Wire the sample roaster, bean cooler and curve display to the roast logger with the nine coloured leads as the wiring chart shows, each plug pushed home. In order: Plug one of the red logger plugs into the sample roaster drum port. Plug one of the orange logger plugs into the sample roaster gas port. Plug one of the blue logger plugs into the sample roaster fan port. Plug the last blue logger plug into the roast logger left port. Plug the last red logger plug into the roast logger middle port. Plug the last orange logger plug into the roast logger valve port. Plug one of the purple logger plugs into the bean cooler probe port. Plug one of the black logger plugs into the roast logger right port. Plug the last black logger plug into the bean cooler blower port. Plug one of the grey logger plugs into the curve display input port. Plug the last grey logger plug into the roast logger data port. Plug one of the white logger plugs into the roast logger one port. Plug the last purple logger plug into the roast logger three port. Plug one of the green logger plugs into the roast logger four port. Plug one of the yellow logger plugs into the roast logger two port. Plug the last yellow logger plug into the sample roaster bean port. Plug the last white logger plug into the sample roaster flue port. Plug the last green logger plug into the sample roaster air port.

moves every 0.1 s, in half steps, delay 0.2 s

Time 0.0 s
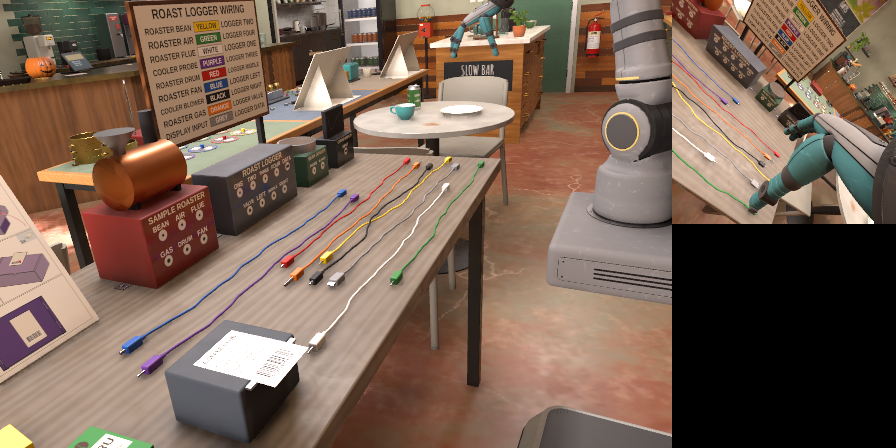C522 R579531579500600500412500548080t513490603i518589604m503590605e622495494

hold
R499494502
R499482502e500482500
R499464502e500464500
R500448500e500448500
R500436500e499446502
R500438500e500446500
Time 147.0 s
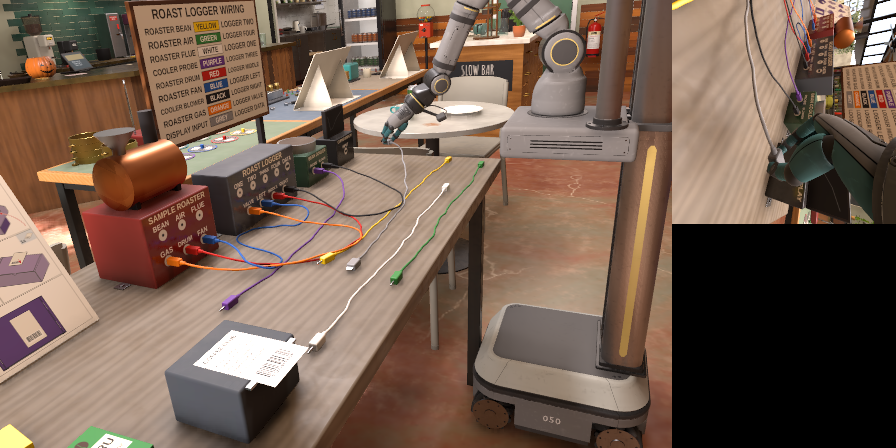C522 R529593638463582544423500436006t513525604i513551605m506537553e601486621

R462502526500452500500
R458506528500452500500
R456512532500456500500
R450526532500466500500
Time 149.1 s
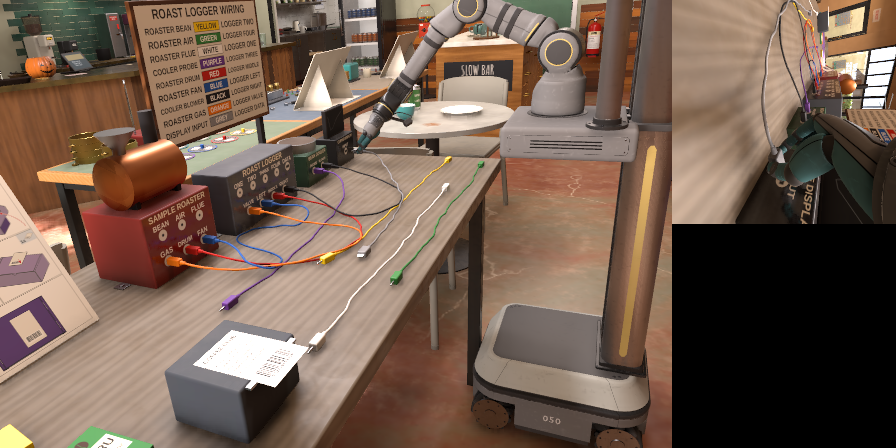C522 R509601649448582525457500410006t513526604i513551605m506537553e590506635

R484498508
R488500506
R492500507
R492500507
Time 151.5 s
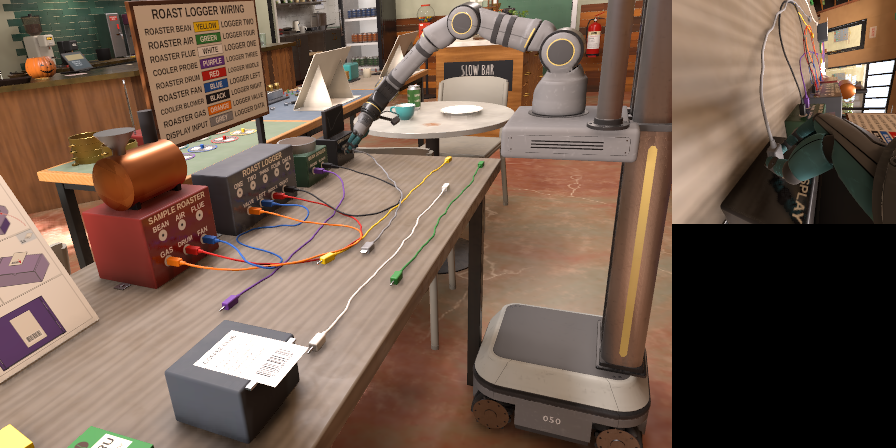C522 R502601653447583519466500406004t519529603i513552605m506538553e586515636

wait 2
R492502507t498517493i504479491
Rt499506498i501492498
R492502504t500499500i500501500
R493502502t500499500i500501500
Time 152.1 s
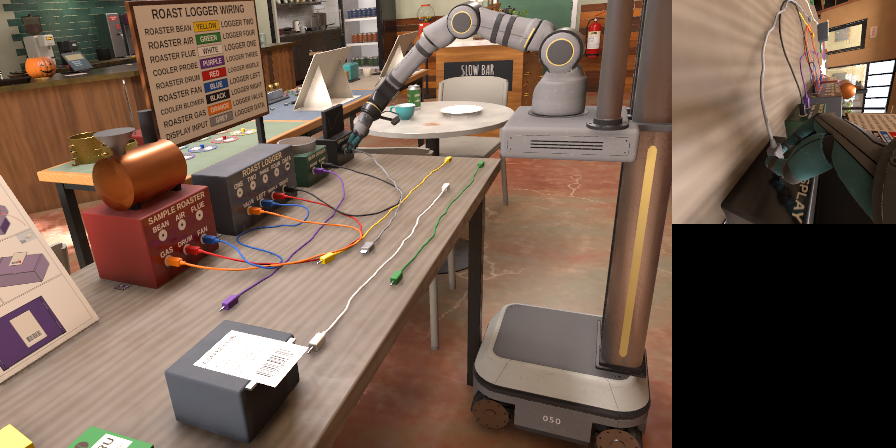C522 R502601653447582520465500406004t519529603i513553605m506538553e586514636

R497502498t499498500i500501500
R502498494t499498500i500502500
R508486493t499494500i500505500m500500501
R516470492t496493501m500499505
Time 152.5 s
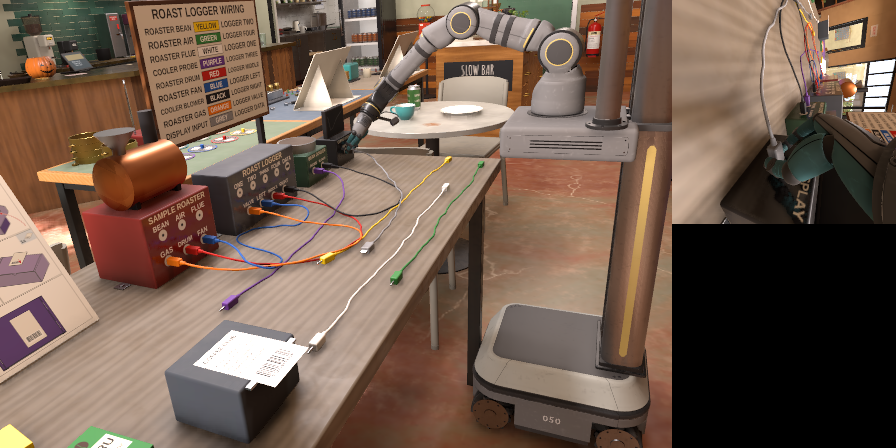C522 R501601653447582520465500406008t519526603i513555605m506538553e586514636

R531450489t494492501m500498506
R545438487496504499500t495496501m500499506
R559446492488514496500m500500505
R567464501479524491500m500500504
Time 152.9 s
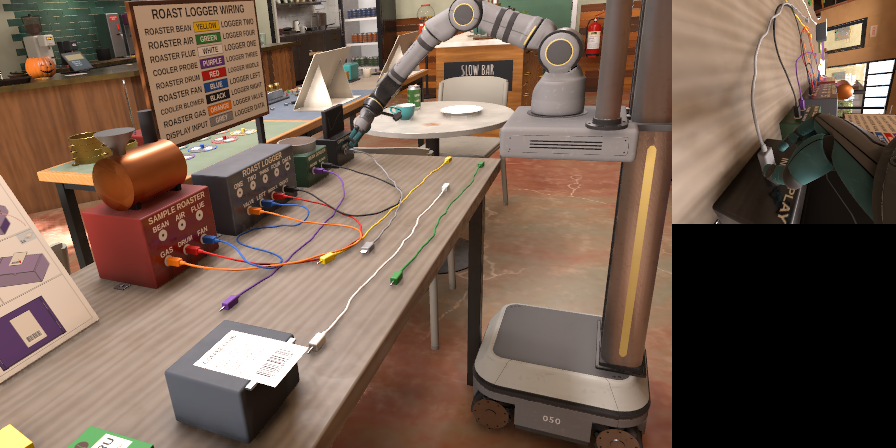C522 R505595651446582520464500407017t514518604i513560605m506537558e589506634

R571482509471530488500m500500502
R571494512470534487500m500500501
R570498514469534488500m500500501
R569500512469534488500
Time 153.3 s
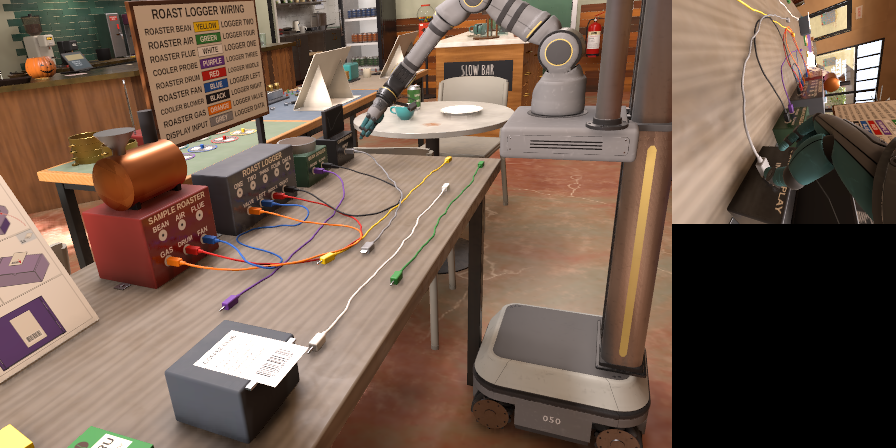C522 R517590651454587516450489414017t513518604i513560605m506537561e596497634

R567500514467534487500
R567502514468534486500
R567500514470536487500
R569502512470536487500
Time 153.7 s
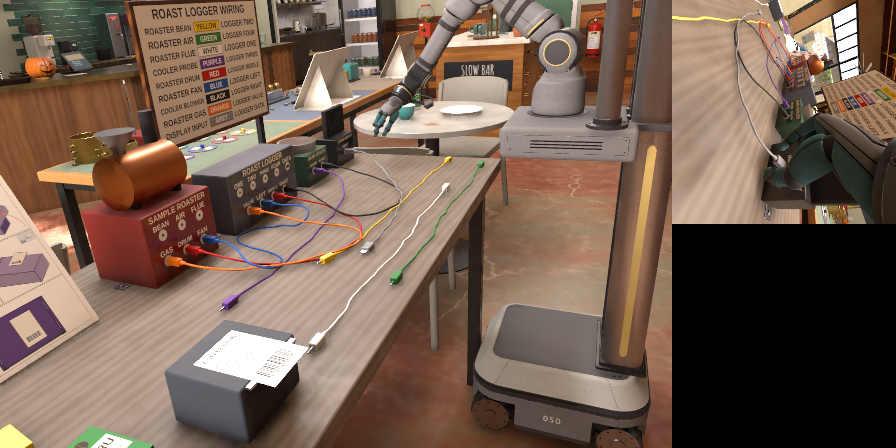C522 R529591653463592508433479429017t513518604i513560605m506537562e601493636

R569500512469534488500
R567502514469534488500
R569502512469534488500
R567502514470536487500
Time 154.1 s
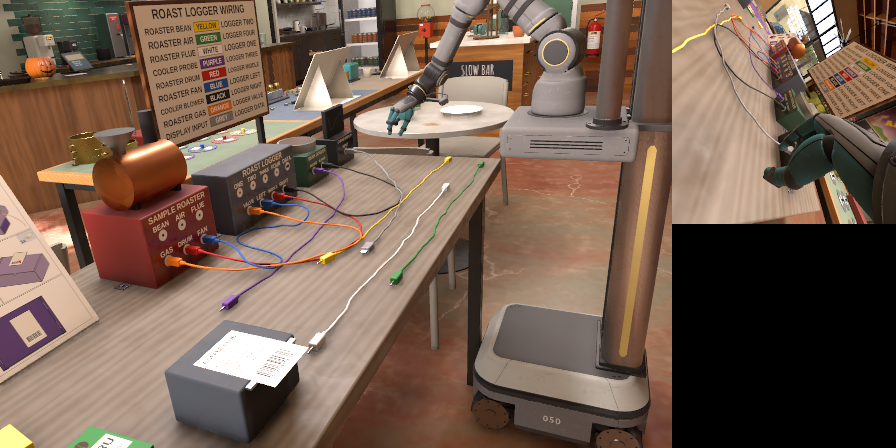C522 R540591655470595498419473449017t513518604i513560605m506537562e605490637

R570502514468536486500
R569502515468534486500
R569502515469534488500
R569502512469534488500
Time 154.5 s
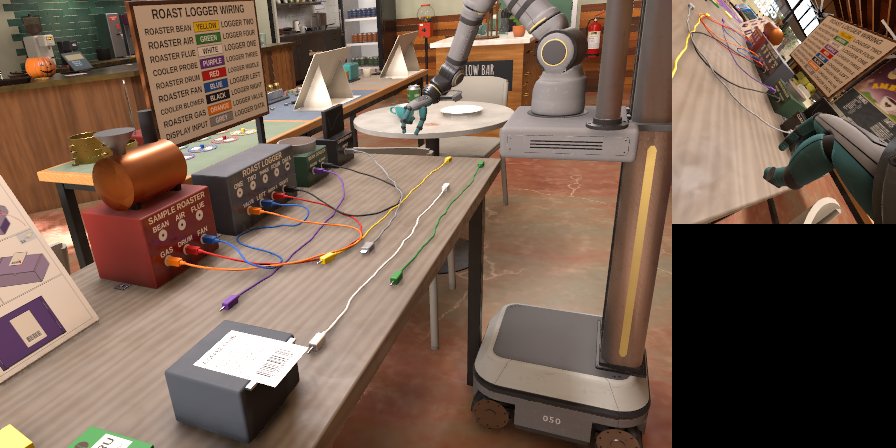C522 R552591656475596487408473472017t513518604i513560605m506537562e609488638

R570502514469534488500
R570502514470534487500
R570504514470534487500
R569504515470536487500
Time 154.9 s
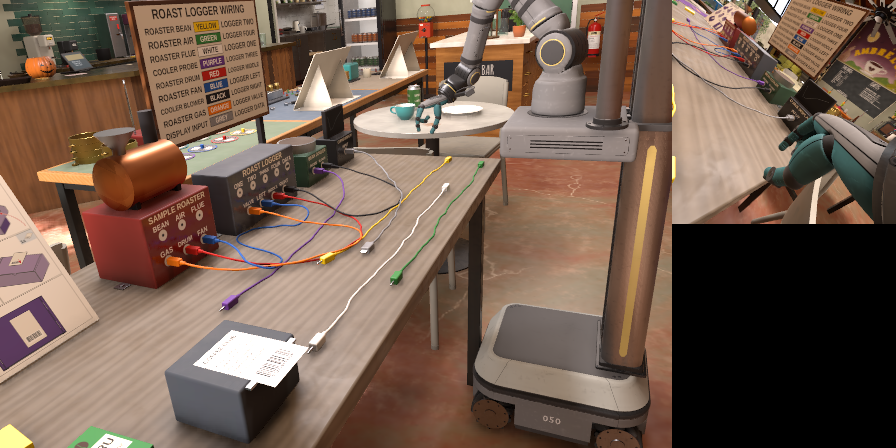C522 R564592658478594474403476496017t513518604i513560605m506537562e613486639

R570504514467536487500
R570502514467536487500
R569502512469534488500
R566502513471532488500
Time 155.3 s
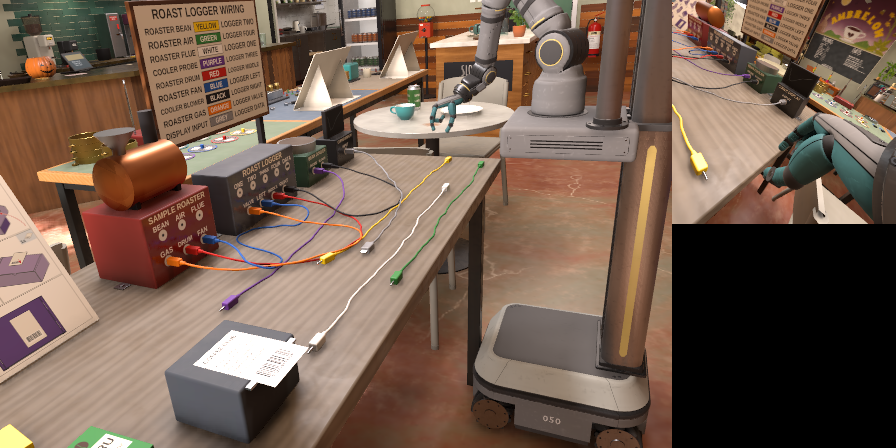C522 R576592660478590462403484520017t513518604i513560605m506537562e617486641

R561502512473530489500
R554504511476526489500
R541502509482520491500
R531502506486514495500
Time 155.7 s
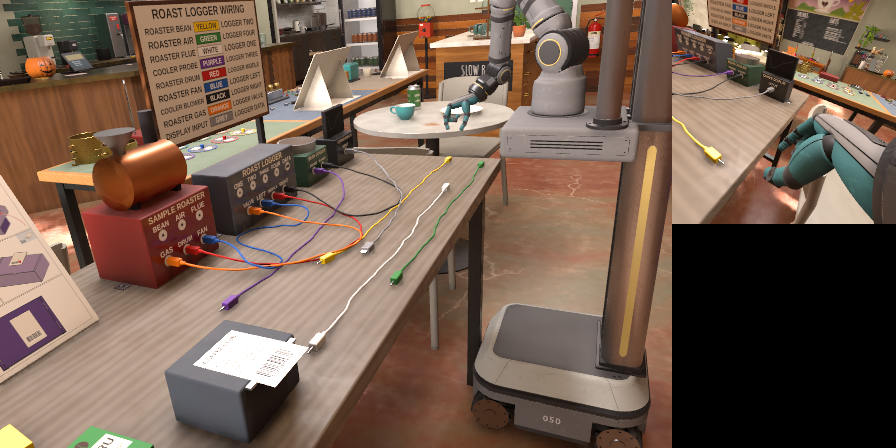C522 R586592662475584452408495539017t513518604i513560605m506537562e620485643

R518500503492508497500
hold
hold
hold
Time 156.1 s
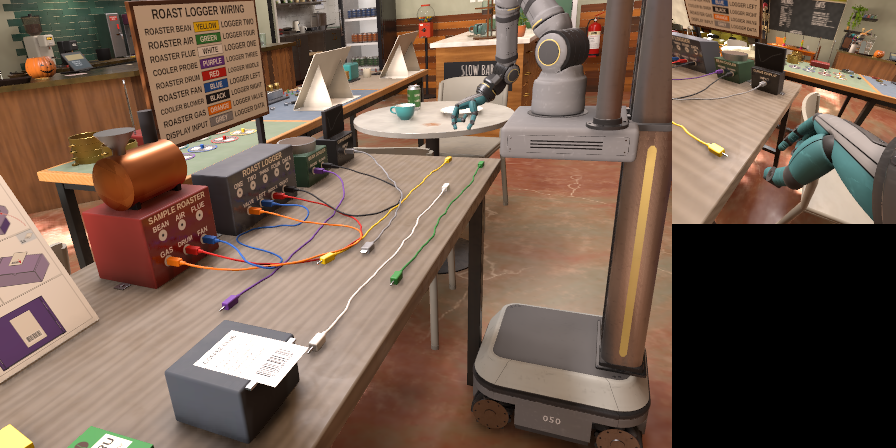C522 R590593662474582449410500545017t513518604i513560605m506537562e621486644

hold
B500503500
B500509500
B500516500
B500523500
B500529499
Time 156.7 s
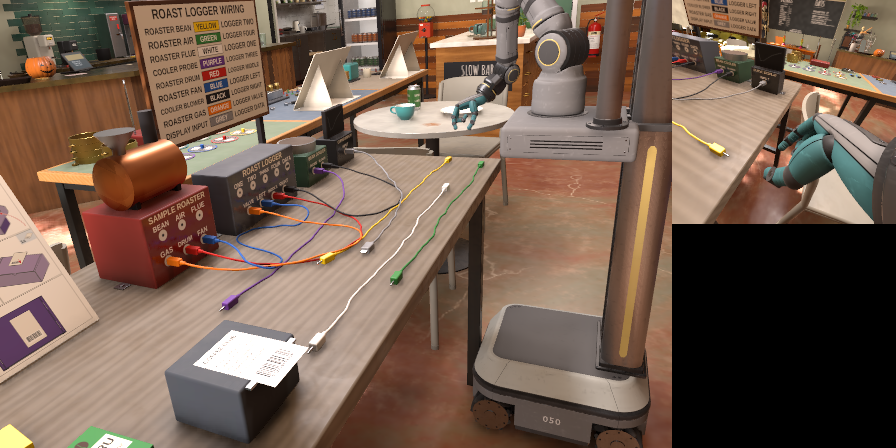C522 R590593660474582448410500545017t513518604i513560605m506537562e620486641

B500535499
B500541500
B500547500
B500552499
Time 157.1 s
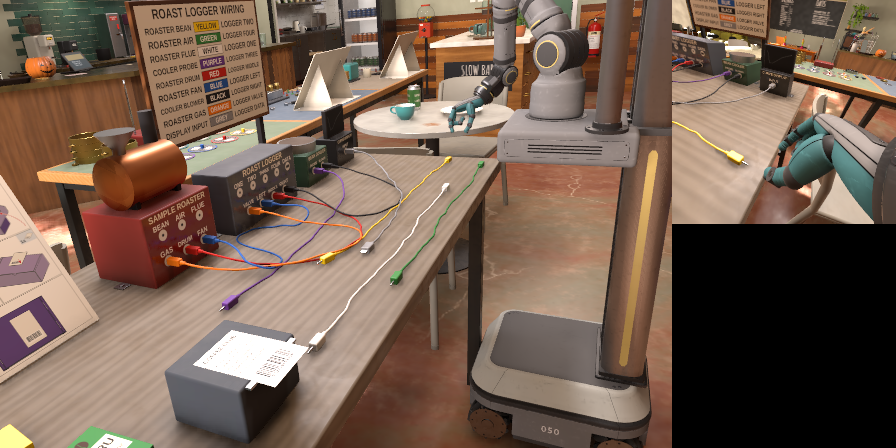C522 R584593649474582448411500545017t513518604i513560605m506537562e614486628

B500557499
B500562499
B499565499
B499568499
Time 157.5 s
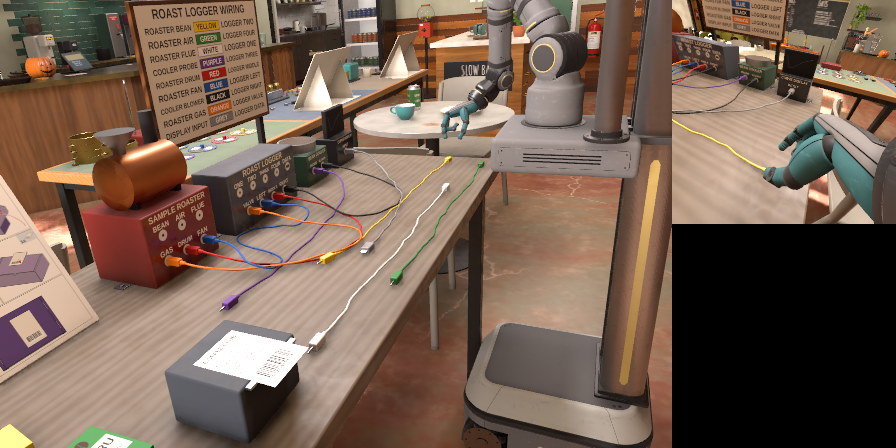C522 R574593628474582449411500545017t513518604i513560605m506537562e604486607

B500571499
B500574499
B500575499
B500575499
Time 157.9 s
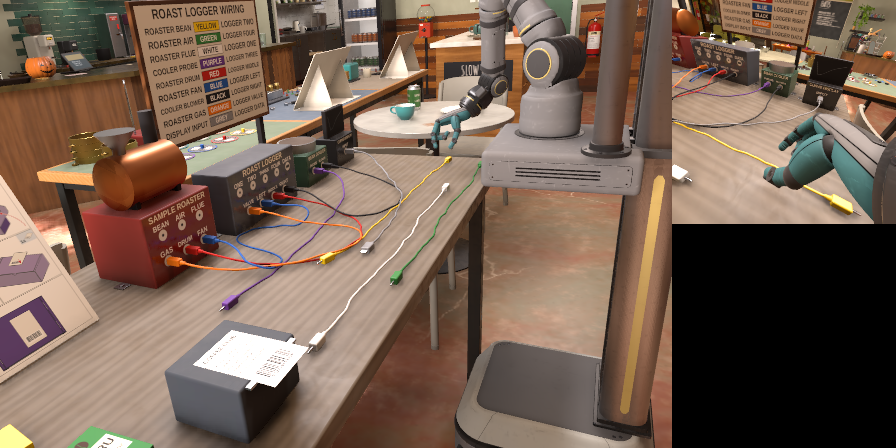C522 R562593602474582449411500545017t513518604i513560605m506537562e591486580

B500576499
B500576499
B500575499
B500573499
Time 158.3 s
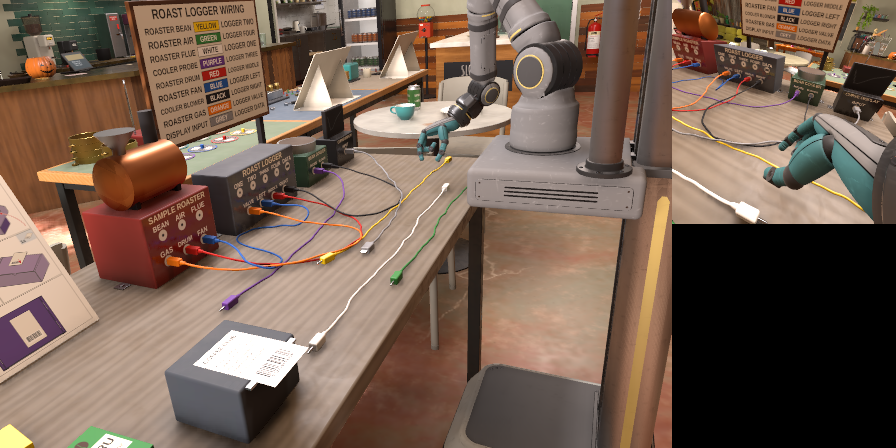C522 R549593574474582449411500545017t513518604i513560605m506537562e577486551

B500571499
B499568499
B499565499
B500561499
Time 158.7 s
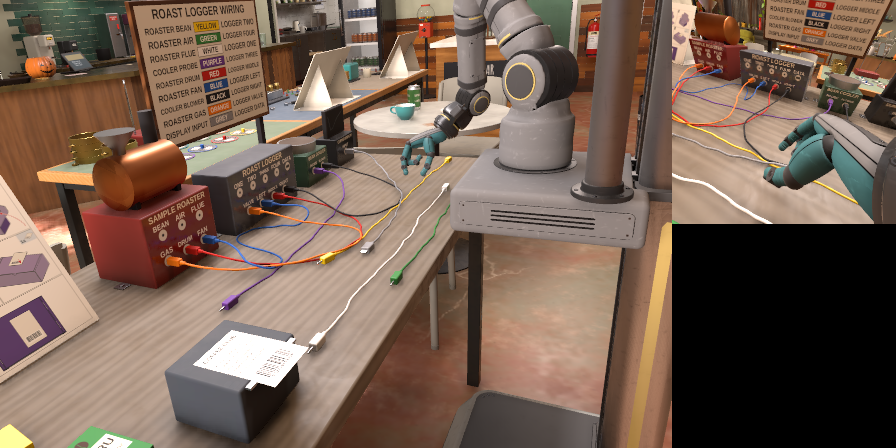C522 R535593546474582449411500546017t513518604i513560605m506537562e564486524

B500557499
B500552500
B500547500
B500541499
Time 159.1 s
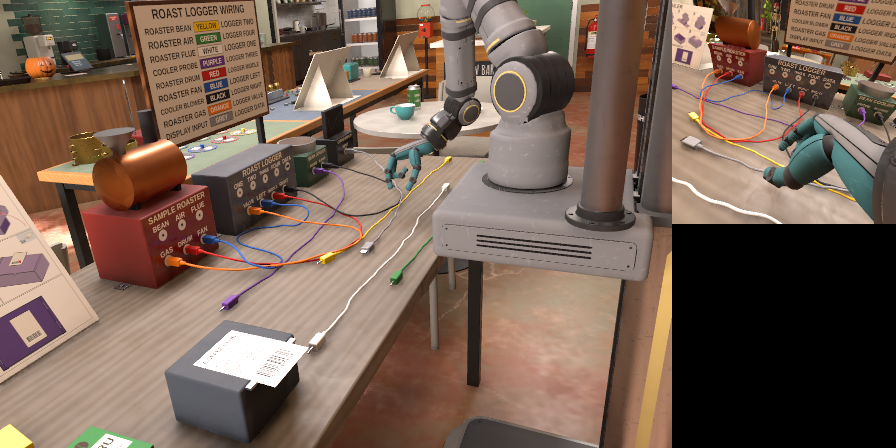C522 R524593524474582449411500546017t513518604i513560605m506537562e554486503

B500536499
B500529500
B500523500
B500516500
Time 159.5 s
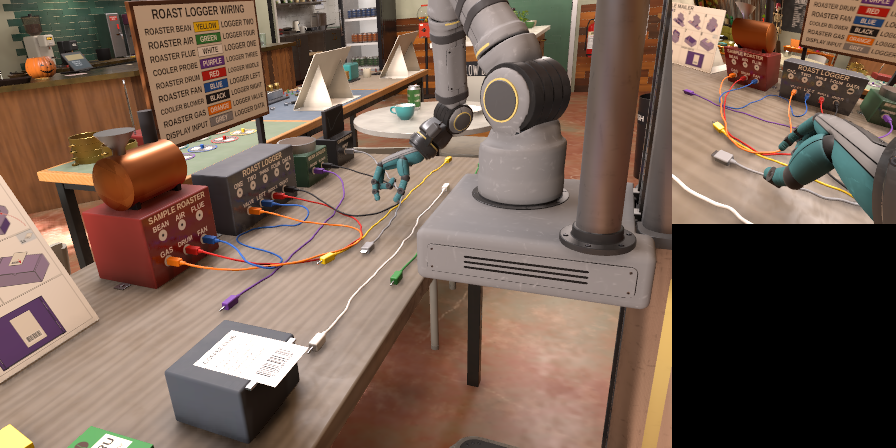C522 R517593509474582449411500546017t513518604i513560605m506537562e547486489

B500509500
hold
hold
hold
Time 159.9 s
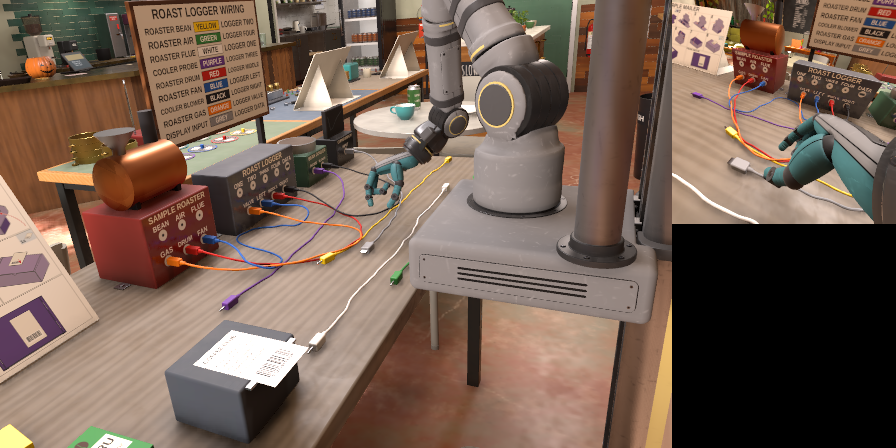C522 R515593503474582449411500546017t513518604i513560605m506537562e545486485

hold
R493508492
R488518483500498500500
R480534470500496500500
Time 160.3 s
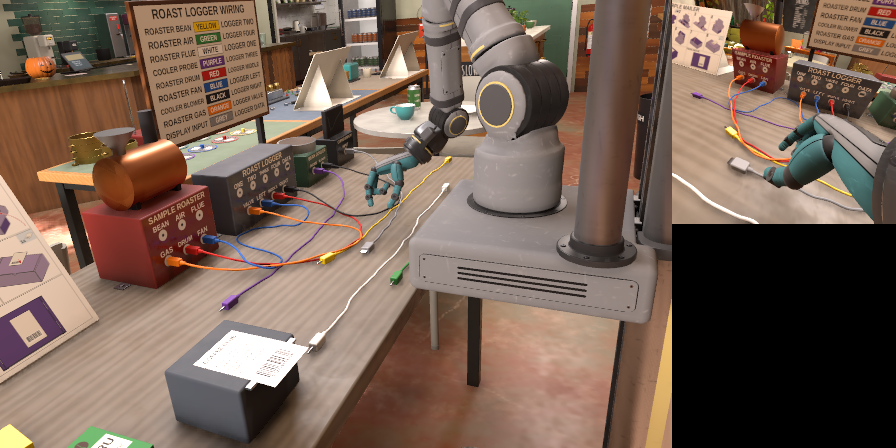C522 R515593504474582449411500546017t513518604i513560605m506537562e545486485

R476542462500494500500
R473550457500492500500
R472550458
R475548463500494500500
